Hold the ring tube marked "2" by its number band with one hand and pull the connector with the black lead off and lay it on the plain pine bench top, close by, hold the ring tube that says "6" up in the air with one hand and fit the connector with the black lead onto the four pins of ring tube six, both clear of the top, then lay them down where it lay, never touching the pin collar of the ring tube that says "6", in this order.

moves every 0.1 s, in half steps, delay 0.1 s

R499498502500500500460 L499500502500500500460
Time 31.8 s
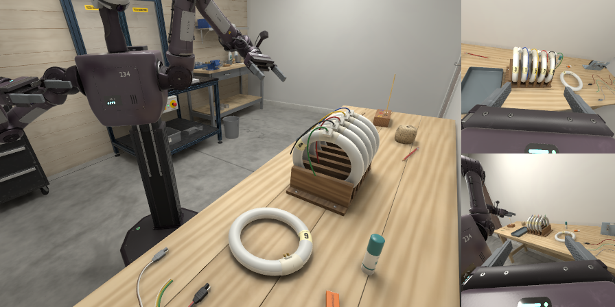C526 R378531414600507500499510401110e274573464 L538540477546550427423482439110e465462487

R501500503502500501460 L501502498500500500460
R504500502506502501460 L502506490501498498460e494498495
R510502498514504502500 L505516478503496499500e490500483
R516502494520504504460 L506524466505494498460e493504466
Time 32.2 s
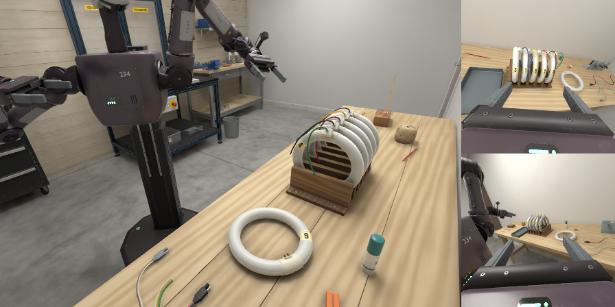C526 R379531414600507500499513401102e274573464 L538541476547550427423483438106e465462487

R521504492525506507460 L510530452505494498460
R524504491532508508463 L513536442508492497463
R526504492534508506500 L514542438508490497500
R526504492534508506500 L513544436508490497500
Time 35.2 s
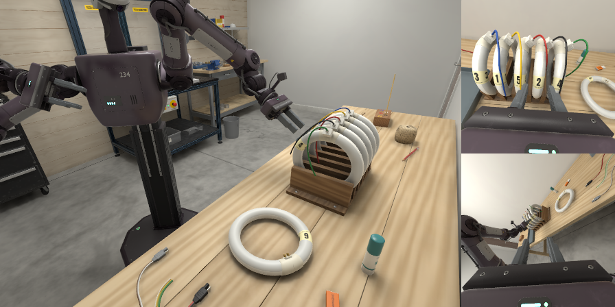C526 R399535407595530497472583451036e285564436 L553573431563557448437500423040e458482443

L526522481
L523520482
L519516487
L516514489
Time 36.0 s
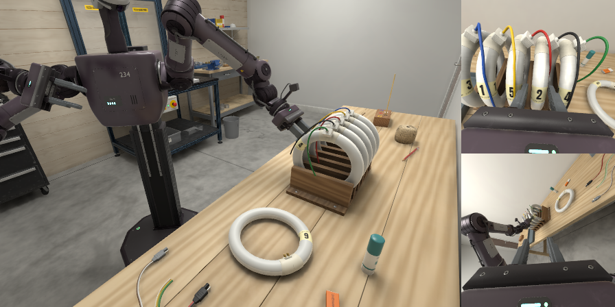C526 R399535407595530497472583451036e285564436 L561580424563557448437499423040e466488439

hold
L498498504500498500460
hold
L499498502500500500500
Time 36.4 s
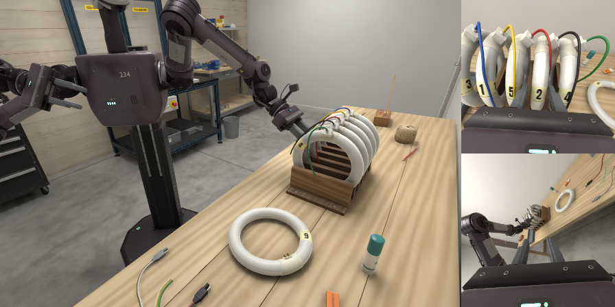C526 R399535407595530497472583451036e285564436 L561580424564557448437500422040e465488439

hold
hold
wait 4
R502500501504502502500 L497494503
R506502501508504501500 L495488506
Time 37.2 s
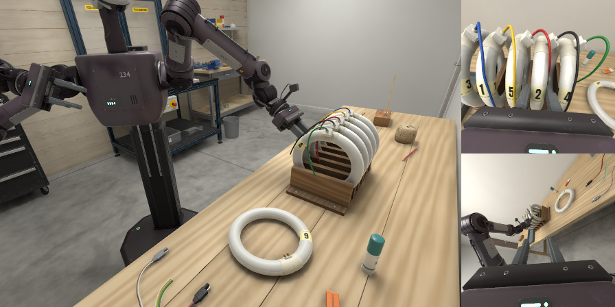C526 R399535406595530497472583451036e285564436 L561580424564557448437500422029e465488439

R512502499514508502500 L491480509e490486509
R515502496520512504500 L486472511500500500500
R520504494526514505500 L479460517505500504500
R523506493531514505500 L475452522509500510500
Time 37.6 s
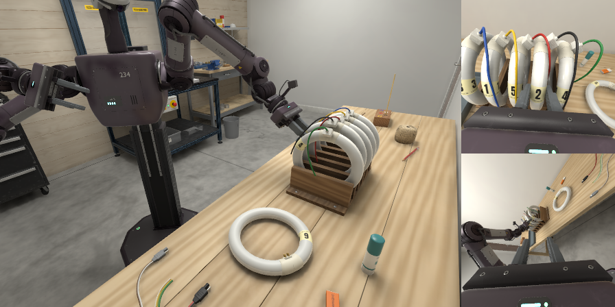C526 R402536405594533495468587462036e288563433 L560577426563558449437500422029e463485441

R522506490531514505500 L472444525511500516500
R524506491532516508500e523480473 L468438527513500519500
R525506494532516508500e518470475 L465434528517502521500
R523506493530516507500e517474477 L465434528519502522500
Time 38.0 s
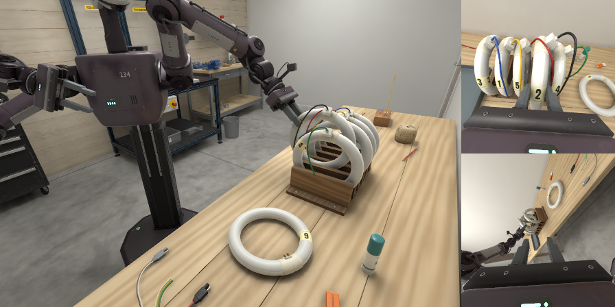C526 R408537403592538493461591488036e293561427 L554566431555570455437499422029e454478445

R523506493531516505500e519474478 L465434530518500523500
R524506491532516506500e519468478 L465432528518500523500
R524506491532516506500e523470477 L465430530520500524500
R525506494530516507500e522474479 L465432530522500525500
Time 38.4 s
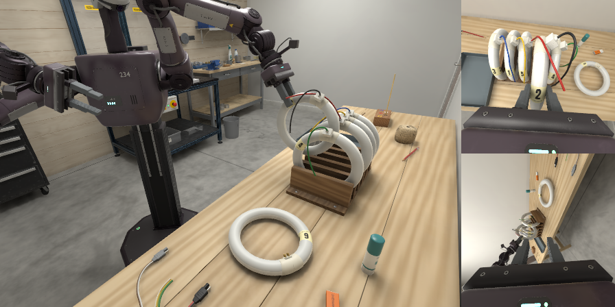C526 R413539401589545492457589515036e297554422 L546552437541584466437499423029e446473452

R525506494528516506500e519472482 L465434530522502525500
R526504492529518504500e523474482 L467440529519504522500
R524504491529520504500 L473456525513510515500
R523506493528520506500e527480484 L480474520508518508500
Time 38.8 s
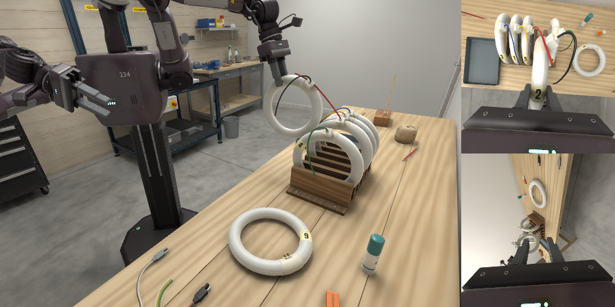C526 R420541398586550492457580541036e302548418 L538538443524595480436500423029e445469459

R524506491528522506500e522470486 L485492515500526500500
R524506491528522506500e524472486 L488504512496532494500
R523504493526522505500e525474487 L491510511495534491500
R523504493527522503500e525468487 L491512509493534490500
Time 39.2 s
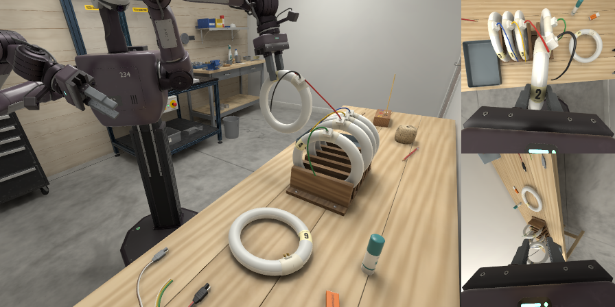C526 R425542396582556490462567564036e308543415 L535536447519596478423501437029e445467461

R523504493529522504500e529476489 L491512509493534490500
R523506493528522506500e531476490 L491512511493534490500
R525506494526520505500e526466490 L491512511493534490500
R523506493526522505500e531476490 L491512511493534490500
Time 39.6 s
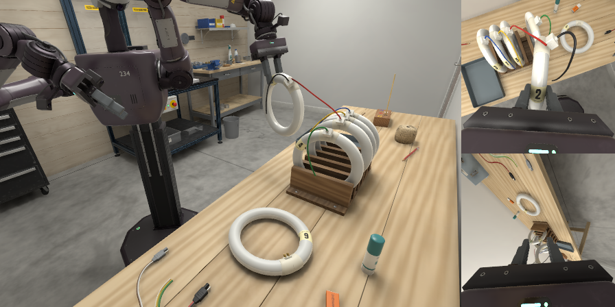C526 R431544394578561489472550582036e314537412 L534539448519593468409505459029e446467461

R522504490527524503500e532482492 L488510512493534490500
R523506493527524503500e531478494 L488512512493534490500
R523504493524524504500e530468496 L489512510493534490500
R523504493523524503500e532472497 L490512509493534490500
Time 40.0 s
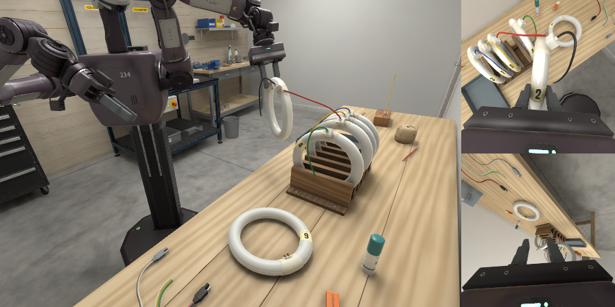C526 R436545392575566489485533593036e320531411 L532542450516590460402509481029e449467462

R524504491523526503500e534474498 L486514507493534490500
R524506491523526503500e534472498 L483514499491534490500e513490521
R521504492523526503500e536476498 L476516481490530487500e497488523
R521504492523528503500e537476501 L468520459488528484500e486498502
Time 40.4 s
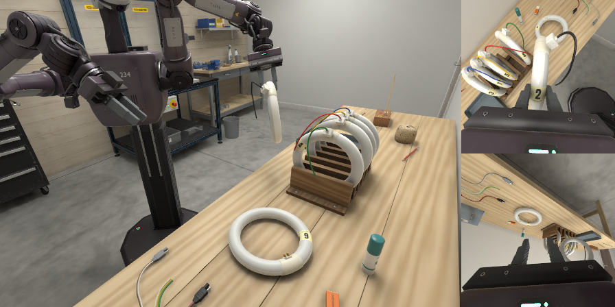C526 R443547389570571488505512599036e327525410 L530546451511587451402518510029e453465465

R521506492522528505500e538470504 L458524437487528481500e477508479
R522506490523526503500e542476503 L452528422486526478500e473512468
R524504491523526503500 L450530415486526478500e471514467
R523506493523526503500e543482506 L450530416485526480500e476516470
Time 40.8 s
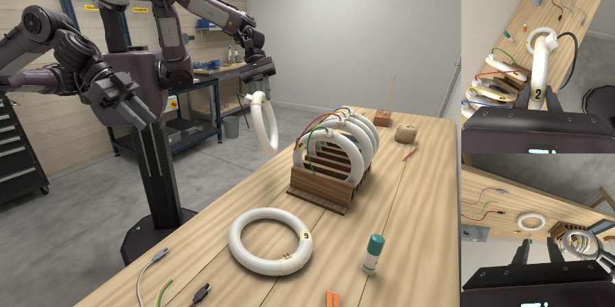C526 R448548387565575487525495597036e335519411 L522552437511580441410533527029e448466463

R524506495520526504500e540476509 L449528418483526479500e481518470
R522506495518524504500e542482510 L447526417483526479500e482518468
R522512495514518502500 L448528416483526479500e484520467
R522520495511514500500 L448528416484526477500e491520470
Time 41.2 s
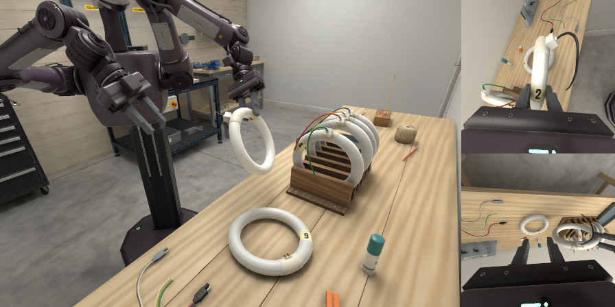C526 R454550385560579487544481588036e344515412 L511559418511571430423551539029e442470456

R522526495506508501500 L447528413484526477500e502510486
R521528496 L448526416483526479500e506510485
R520526500500502500500 L452522426484522482500e504520476
R515522500 L459520436488520484500e500522470
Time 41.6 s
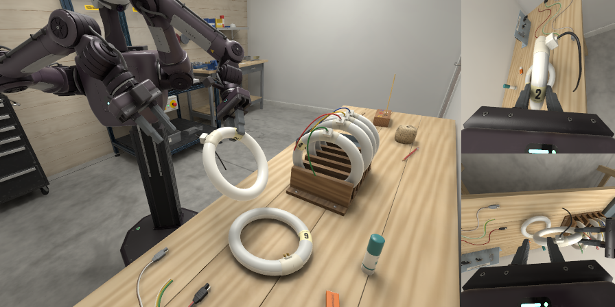C526 R459555383558581488550477584036e351517413 L501565401508562422439565545029e441473452

R511516500500500500500 L468512453490514489500
R504510500 L480506471494508493500
R501504503 L490500489497504497500
hold
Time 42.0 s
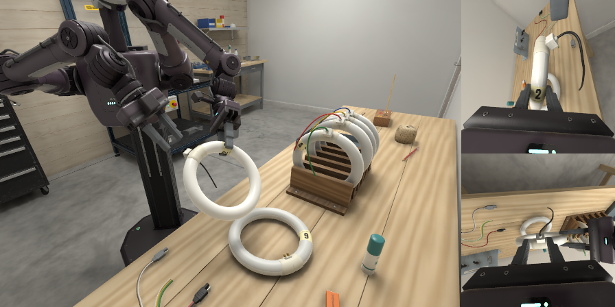C526 R463560382558581488550477583036e354518413 L494570388504554416453575547029e441477447

hold
hold
L497498501
hold
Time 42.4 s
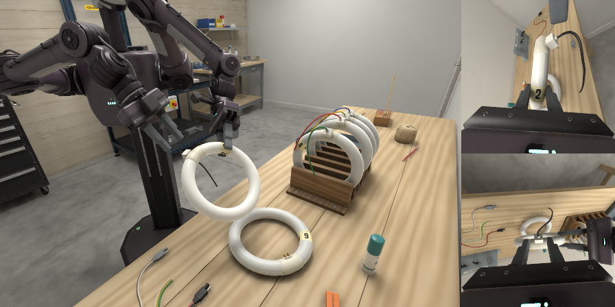C526 R463560382558581488550477583036e354519413 L493570388503554416454576547029e441477447

R495498502
hold
hold
hold
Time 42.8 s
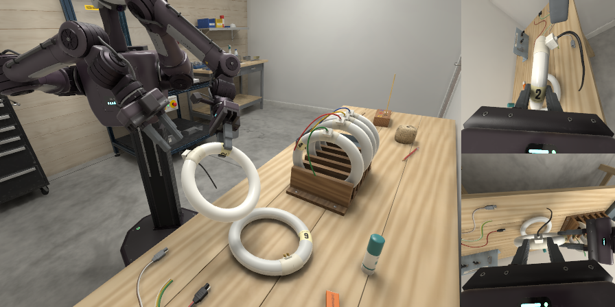C526 R463560382558581488550477583036e354519413 L493570387503554416454576547029e441477447

hold
R499504502
R502508501501498498500
R509516500
R513520499499498497500
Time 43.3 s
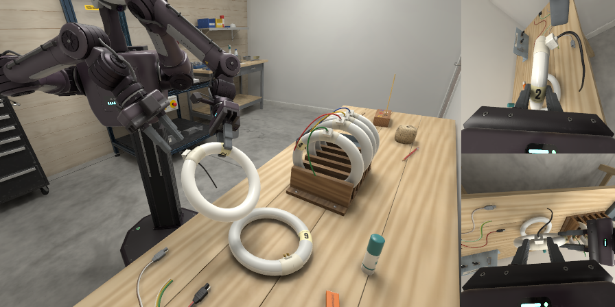C526 R463561382558580488549476584036e354519413 L493570387503554416454576547029e441477447

R515522500
R512520499499500497500
R511518500
R509514500
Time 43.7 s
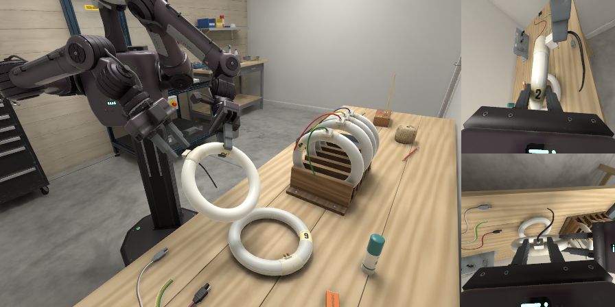C526 R467566381559580489548476584036e356522413 L493570387503554416454575547029e441477447

R506510501
R502504501
R499500502
hold
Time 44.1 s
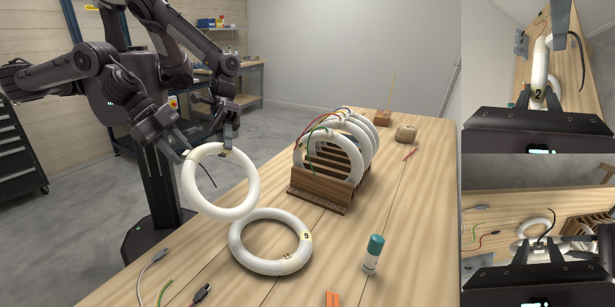C526 R469569381560580488548476584036e358524414 L493570387503554416454576547029e441477447

R497498503500500500464
hold
hold
hold
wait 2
